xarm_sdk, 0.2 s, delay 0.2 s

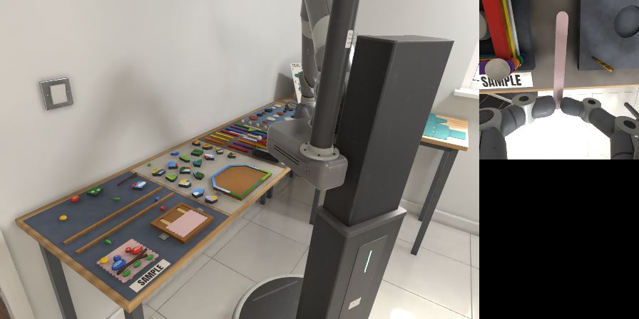R 456 -237 868, 1 -2 -100, 40 -92 2, 5, tips 0 -16 158, 30 116 164, 0 11 161, -30 115 165. Base. Camera -552 644 1414, 78 -43 -45, -46 -88 4
arm.set_servo_cartesian([456.3, -236.5, 868.2, 179.1, 0.1, 23.3])
arm.set_gripper_position(26)
arm.move_thumb(0.0, -16.4, 158.0)
arm.move_index(30.3, 115.9, 164.4)
arm.move_middle(0.0, 11.4, 160.6)
arm.move_ring(-30.3, 115.5, 164.6)
base.move(0.0, 0.0, 0.0)

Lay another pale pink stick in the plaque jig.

arm.set_servo_cartesian([436.6, -151.6, 925.4, 179.3, 0.2, 37.4])
arm.set_gripper_position(0)
arm.move_thumb(0.0, -14.6, 156.8)
arm.move_index(30.3, 116.5, 163.8)
arm.move_middle(0.0, 8.8, 159.4)
arm.move_ring(-30.3, 115.4, 164.7)
